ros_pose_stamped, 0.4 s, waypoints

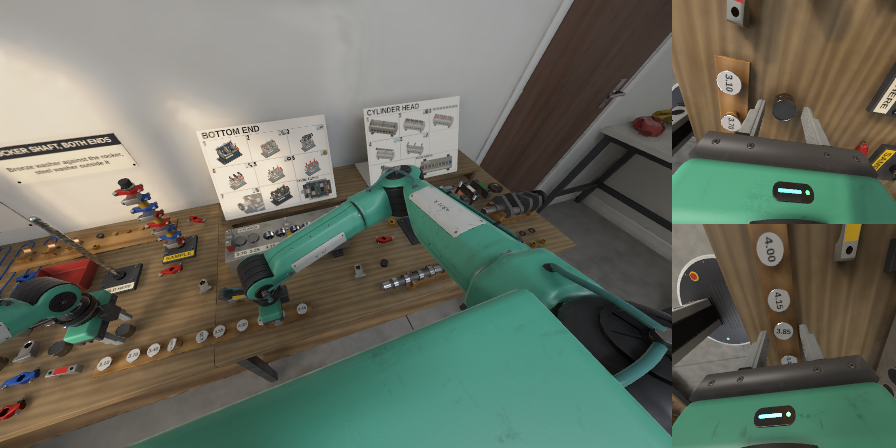R 394 57 844, 0 1 -100, 100 -3 0, 45. L 494 464 830, 0 0 -100, 100 -3 0, 54. Base. Camera 129 -23 1479, 62 -22 -76, -33 -94 0
right_pose: {position: {x: 0.3942, y: 0.0567, z: 0.8444}, orientation: {x: -0.717, y: -0.697, z: -0.002, w: 0.002}}
right_gripper: {position: 0.0450}
left_pose: {position: {x: 0.4939, y: 0.4642, z: 0.8301}, orientation: {x: 0.718, y: 0.696, z: -0.002, w: 0.001}}
left_gripper: {position: 0.0540}
base: {forward: 0.0000, left: 0.0000, turn_left: 0.000}

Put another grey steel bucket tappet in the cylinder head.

right_pose: {position: {x: 0.3940, y: 0.0567, z: 0.8445}, orientation: {x: -0.717, y: -0.697, z: -0.002, w: 0.003}}
left_pose: {position: {x: 0.4941, y: 0.4644, z: 0.8295}, orientation: {x: 0.715, y: 0.699, z: -0.001, w: 0.004}}
left_gripper: {position: 0.0221}
base: {forward: 0.0000, left: -0.0002, turn_left: 0.000}
